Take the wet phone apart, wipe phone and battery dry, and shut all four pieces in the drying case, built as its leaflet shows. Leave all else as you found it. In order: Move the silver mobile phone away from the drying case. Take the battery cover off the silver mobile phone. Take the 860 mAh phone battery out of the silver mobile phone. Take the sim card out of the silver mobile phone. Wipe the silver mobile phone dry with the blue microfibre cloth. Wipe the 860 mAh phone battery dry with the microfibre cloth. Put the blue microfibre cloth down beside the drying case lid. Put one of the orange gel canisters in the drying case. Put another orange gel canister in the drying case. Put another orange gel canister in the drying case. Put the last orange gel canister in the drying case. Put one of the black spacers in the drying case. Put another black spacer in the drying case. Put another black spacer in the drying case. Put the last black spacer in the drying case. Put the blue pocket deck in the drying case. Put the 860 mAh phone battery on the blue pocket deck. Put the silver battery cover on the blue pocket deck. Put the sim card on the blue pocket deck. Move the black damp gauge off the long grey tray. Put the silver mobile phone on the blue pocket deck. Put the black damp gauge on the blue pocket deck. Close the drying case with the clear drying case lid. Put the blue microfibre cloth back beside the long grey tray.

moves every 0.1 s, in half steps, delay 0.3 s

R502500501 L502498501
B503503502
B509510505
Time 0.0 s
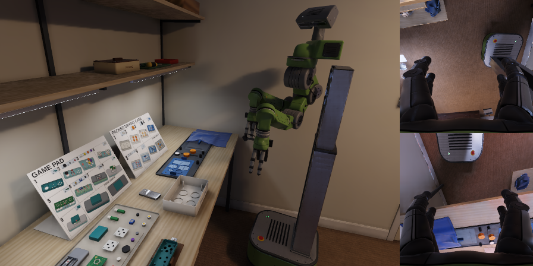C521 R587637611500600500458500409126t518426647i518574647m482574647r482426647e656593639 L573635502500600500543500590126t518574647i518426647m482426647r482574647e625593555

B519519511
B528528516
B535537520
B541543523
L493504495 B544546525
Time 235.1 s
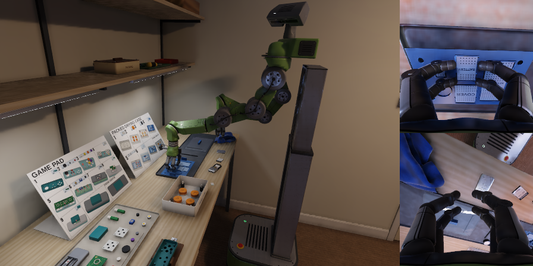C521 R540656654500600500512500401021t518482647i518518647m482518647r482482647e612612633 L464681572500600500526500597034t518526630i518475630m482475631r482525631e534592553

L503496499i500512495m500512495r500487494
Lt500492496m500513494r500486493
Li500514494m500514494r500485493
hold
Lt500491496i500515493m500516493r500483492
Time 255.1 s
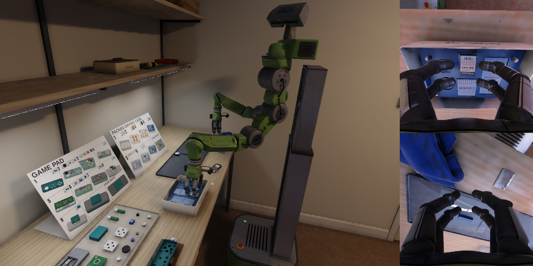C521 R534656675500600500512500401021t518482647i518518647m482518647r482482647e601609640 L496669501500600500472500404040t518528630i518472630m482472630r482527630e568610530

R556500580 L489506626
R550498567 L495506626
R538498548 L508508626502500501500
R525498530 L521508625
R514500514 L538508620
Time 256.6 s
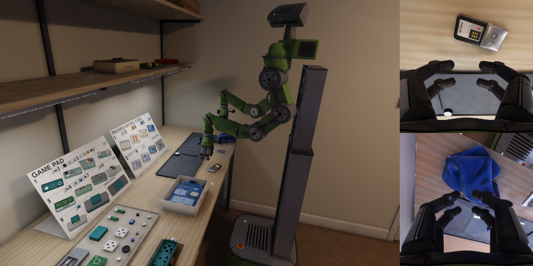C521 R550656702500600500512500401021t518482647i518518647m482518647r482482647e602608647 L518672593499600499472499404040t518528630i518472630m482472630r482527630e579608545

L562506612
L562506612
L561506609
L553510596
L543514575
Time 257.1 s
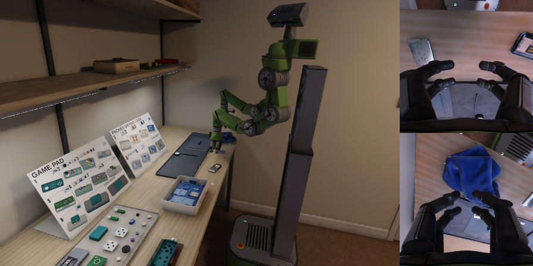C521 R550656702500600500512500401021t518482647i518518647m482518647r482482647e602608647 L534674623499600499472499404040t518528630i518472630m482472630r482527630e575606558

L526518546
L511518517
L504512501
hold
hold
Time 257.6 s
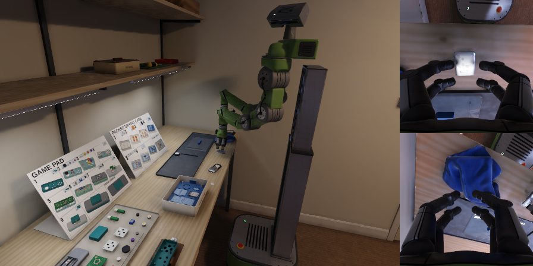C521 R550656702500600500512500401021t518482647i518518647m482518647r482482647e602608647 L543678639500600499472499404040t518528630i518472630m482472630r482527630e574604570

hold
hold
hold
hold
L499498496
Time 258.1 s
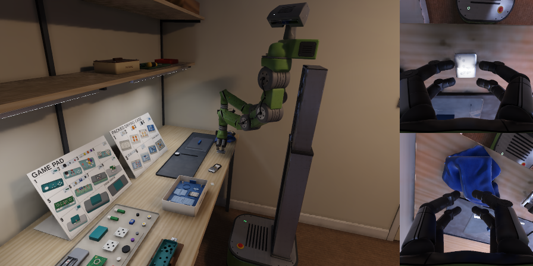C521 R550656702500600500512500401021t518482647i518518647m482518647r482482647e602608647 L543679639500600500472500404040t518528630i518472630m482472630r482527630e574604569

hold
hold
hold
hold
hold
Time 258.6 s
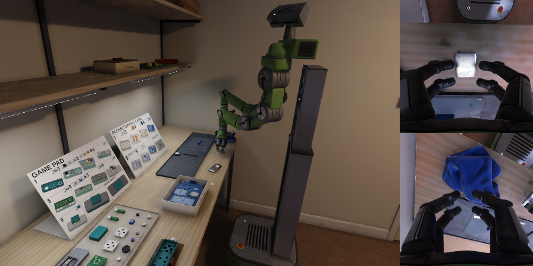C521 R550656702500600500512500401021t518482647i518518647m482518647r482482647e602608647 L543679639500600500472500404040t518528630i518472630m482472630r482527630e574604569

hold
L503516499500496500500t500504501i500496501m500496501r500505501
L502530501500492500500
L503532499500492500500
L501524498i500498500m500498500
L501516498
L501508498
hold
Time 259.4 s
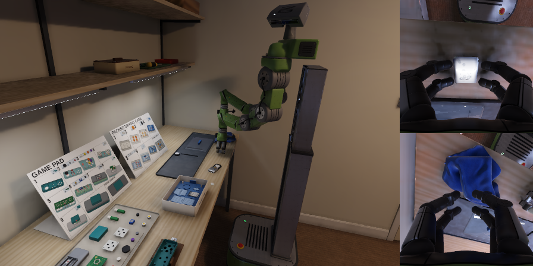C521 R550656702500600500512500401021t518482647i518518647m482518647r482482647e602608647 L543685639500600499476500403047t518532631i518468631m482468631r482532631e574605571

hold
Lt500495500i500505500m500505500r500495500
hold
Li500505500m500505500r500495500
Lt500500499i500505500m500505500r500495500
Lt500498499i500502499m500502499r500498499
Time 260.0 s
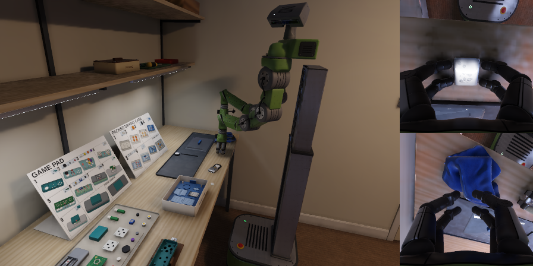C521 R550656702500600500512500401021t518482647i518518647m482518647r482482647e602608647 L543685640500600500476500403044t518530631i518470631m482470631r482530631e574605571

Lt500496498i500506498m500506498r500494498
Li500505498m500505498
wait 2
L501500496
L501496496
L503492497
L503488499
L501486498
L499484496t500496499i500506498m500507498r500494498
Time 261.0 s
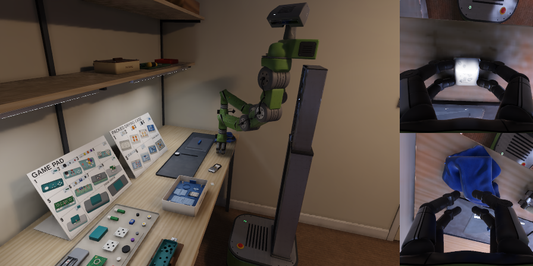C521 R550656702500600500512500401021t518482647i518518647m482518647r482482647e602608647 L543685639500600500476500403039t518528630i518473630m482473630r482527630e574605571

L495480490
L492476480t500495498i500508497m500508497r500493497
L484480467t500494498m500509497r500492497
L478490456i500509497r500491497
L471494449t500493497i500510496m500510496r500490496
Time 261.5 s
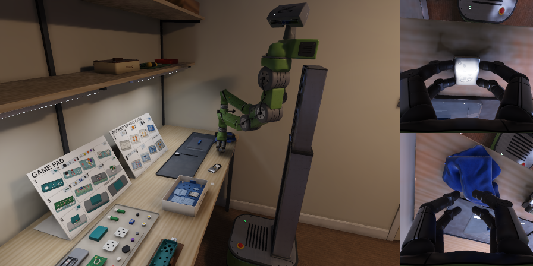C521 R550656702500600500512500401021t518482647i518518647m482518647r482482647e602608647 L542680638500600500476500403039t518528631i518473630m482473630r482527630e574604568

L471494449i500511496m500511496r500489496
L473494450t500492497i500512495m500512495r500488495
L473494452
L473494452
L473494452
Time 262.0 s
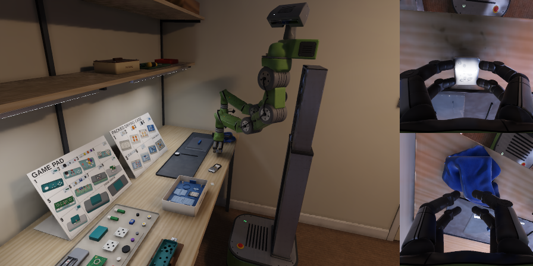C521 R550656702500600500512500401021t518482647i518518647m482518647r482482647e602608647 L535678626500600500476500403039t518528631i518473630m482473630r482527630e575606560

L473494450
L473494450
L473492450
L471492449
L471494449
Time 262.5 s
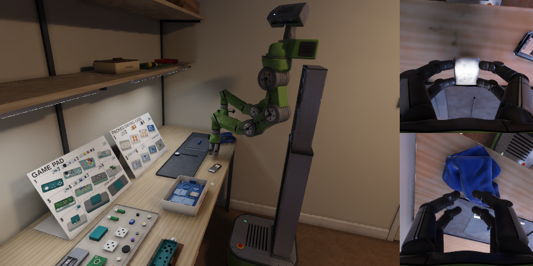C521 R550656702500600500512500401021t518482647i518518647m482518647r482482647e602608647 L528677613500600500476500403039t518528631i518473630m482473630r482527630e576607553

L473494452499502502500
L473494450
L473494450
L473494450
L473494450
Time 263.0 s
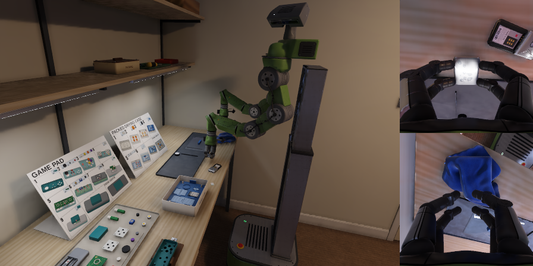C521 R550656702500600500512500401021t518482647i518518647m482518647r482482647e602608647 L520675600500600500475500403039t518528631i518473630m482473630r482527630e577607548

L473494452
L473494452
L473494450
L473492450
L473492452
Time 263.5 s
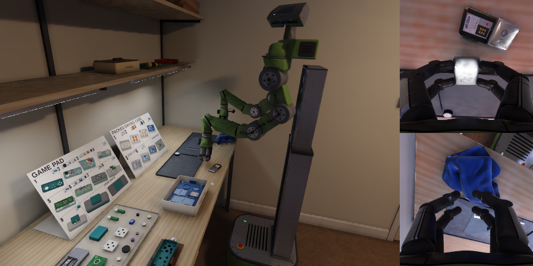C521 R550656702500600500512500401021t518482647i518518647m482518647r482482647e602608647 L512674588500600500475500403039t518528631i518473630m482473630r482527630e577607545

L473492452
L473494450
L473494450
L473494452
L473494452
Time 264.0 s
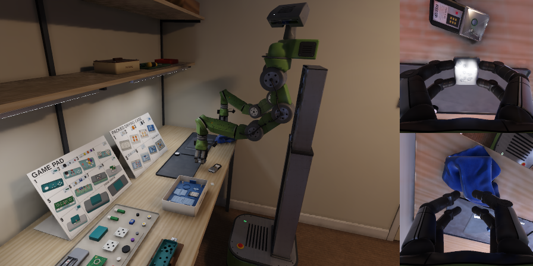C521 R550656702500600500512500401021t518482647i518518647m482518647r482482647e602608647 L505672575500600500475500403039t518528631i518473630m482473630r482527630e576607543

L473492450
L476492449
L478494449500502500500
L478494449
L478494448
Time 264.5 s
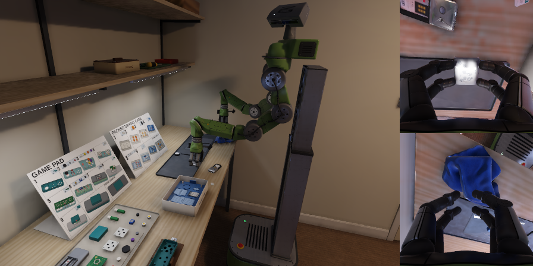C521 R550656702500600500512500401021t518482647i518518647m482518647r482482647e602608647 L498671562500600500475500403039t518528631i518473630m482473630r482527630e572607542

L481494446
L481492446e486504493
Re499502502 L482492449e484506492
L485492448
L485492446
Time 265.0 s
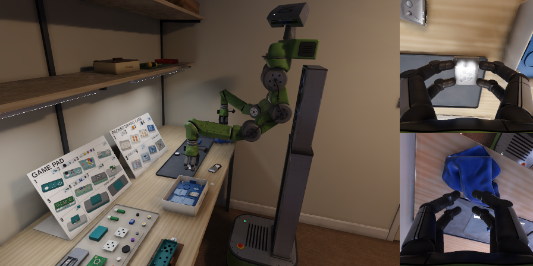C521 R550656702500600500512500401021t518482647i518518647m482518647r482482647e602608647 L492669549500600501474501403039t518528631i518473630m482473630r482527630e568606540

L485494446
L487494447
L488492445497502501500
L490492445
L490492445
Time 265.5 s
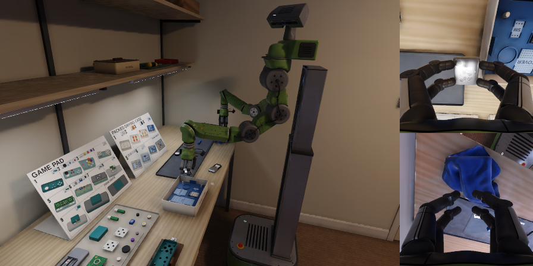C521 R550656702500600500512500401021t518482647i518518647m482518647r482482647e602608647 L487668535500600501474501403039t518528631i518473630m482473630r482527630e565606537

L490492445500500500500
L490492445
L490492445
L490492445
L490494445
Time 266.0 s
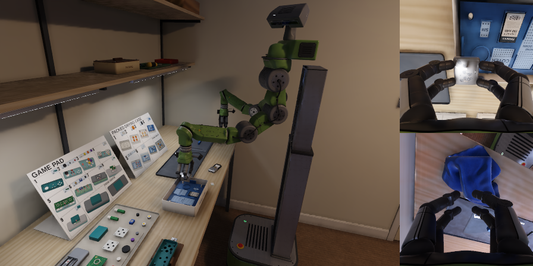C521 R550656702500600500512500401021t518482647i518518647m482518647r482482647e602608647 L484666520500600501473500404039t518528631i518473630m482473630r482527630e560605533

L490494445
L491498448
L492510459499502502500
L496520471
L499522485
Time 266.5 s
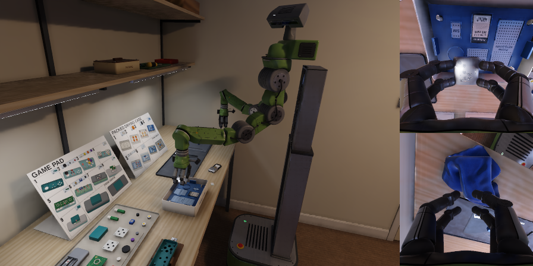C521 R550656702500600500512500401021t518482647i518518647m482518647r482482647e602608647 L481665506500600500473500404039t518528631i518473630m482473630r482527630e555604528

L500516494
L502510501
hold
hold
hold
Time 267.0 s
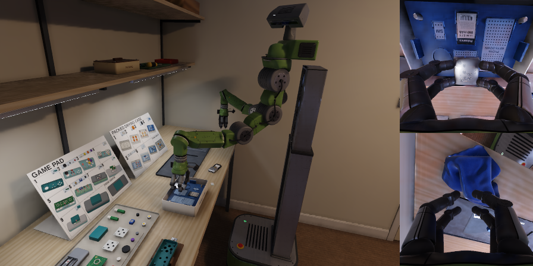C521 R550656702500600500512500401021t518482647i518518647m482518647r482482647e602608647 L480670502500600500472500404039t518528631i518473630m482473630r482527630e554604526

hold
hold
L504498501
hold
hold
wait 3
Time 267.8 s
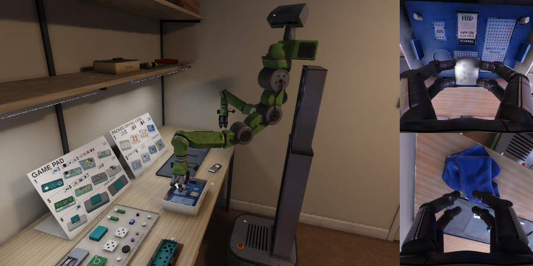C521 R550656702500600500512500401021t518482647i518518647m482518647r482482647e602608647 L480670502499600500472500404039t518528631i518473630m482473630r482527630e554605526

hold
L502518501
L502534501
L502534501
L500522500
L502514501
L502506501
L502502501
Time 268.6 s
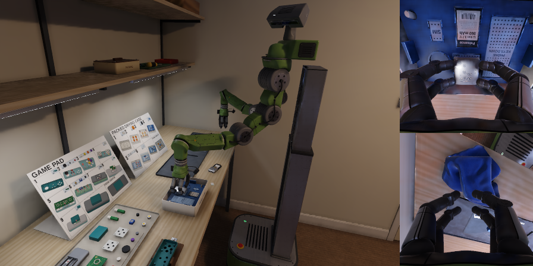C521 R550656702500600500512500401021t518482647i518518647m482518647r482482647e602608647 L480676502500600500472500404039t518528631i518473630m482473630r482527630e554606526

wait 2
Lt500496499i500506498m500507498r500494498
Lt500499500i500501500m500501500r500499500
Lt500501500i500499500m500499500r500501500
Lt500502500i500498500m500498500r500502500
Lt500503500i500497500m500497500r500503500
Lt500504500i500496500m500496500r500504500
